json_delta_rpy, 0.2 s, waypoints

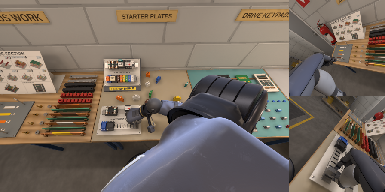R 308 -166 61, 0 0 -100, 68 74 0, 0, tips 15 36 124, 16 57 126, 7 45 63, -10 43 56, -22 42 51. L 494 359 431, 0 0 -100, -100 0 0, 96, tips 15 12 123, 21 -106 124, 4 -106 125, -13 -107 122, -28 -104 102. Base. Head -44 57. Camera 100 -48 728, 39 -37 -84, -69 -72 0

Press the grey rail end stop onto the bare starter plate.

{"right": {"position": {"x": -0.3, "y": -0.5, "z": 0.1}, "rotation": {"roll": 0.1, "pitch": 0.0, "yaw": 0.0}, "thumb": {"thumb_x": 1.9, "thumb_y": 17.0, "thumb_z": -5.9}, "index": {"index_x": 3.0, "index_y": -17.2, "index_z": -6.9}, "middle": {"middle_x": 0.0, "middle_y": 0.0, "middle_z": 0.1}, "ring": {"ring_x": -0.1, "ring_y": 0.2, "ring_z": -0.2}, "little": {"little_x": 0.5, "little_y": -0.4, "little_z": 0.0}}, "left": {"position": {"x": 0.0, "y": -0.3, "z": 0.0}}}
